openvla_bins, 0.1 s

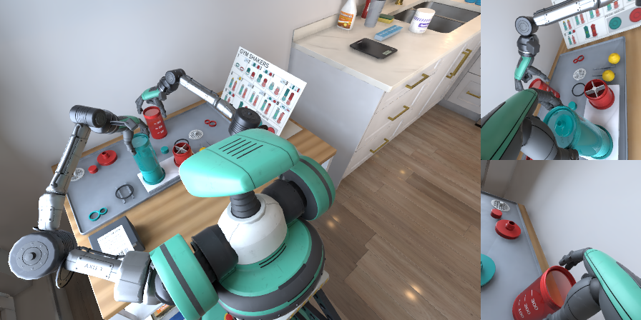R -380 -204 1056, -17 63 76, -98 -20 -4, 90, tips 15 -6 124, 24 100 125, 7 99 125, -10 40 66, -21 39 59. L -344 -58 830, 2 66 75, -22 74 -64, 65, tips 16 -7 125, 24 -86 125, 6 -87 125, -10 -43 56, -22 -42 51. Base. Camera 786, -2 -66 -75

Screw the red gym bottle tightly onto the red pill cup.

128 128 128 128 128 128 239 128 128 128 128 128 128 128 128 128 128 128 128 128 128 128 128 128 128 129 152 157 132 128 128 128 128 128 128 128 128 128 128 128 128 128 128 128 128 128 128
